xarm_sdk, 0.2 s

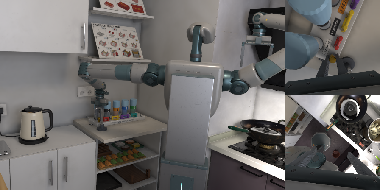R 176 -327 569, 0 0 -100, -13 -99 0, 128. L 405 699 54, -1 0 -100, -15 -99 1, 26. Base. Camera -1409 -33 651, 96 21 -19, 23 -97 6
right.set_servo_cartesian([176.5, -327.0, 569.1, 179.7, 0.2, -7.5])
right.set_gripper_position(850)
left.set_servo_cartesian([405.0, 698.9, 54.5, 179.7, 0.3, -8.8])
left.set_gripper_position(171)
base.move(0.0, 0.0, 0.0)

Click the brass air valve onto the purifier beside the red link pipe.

right.set_servo_cartesian([176.2, -327.7, 568.9, 179.8, 0.2, -7.5])
left.set_servo_cartesian([406.3, 699.1, 56.6, 179.9, -0.1, -8.8])
left.set_gripper_position(78)
base.move(-0.2, -0.1, 0.0)
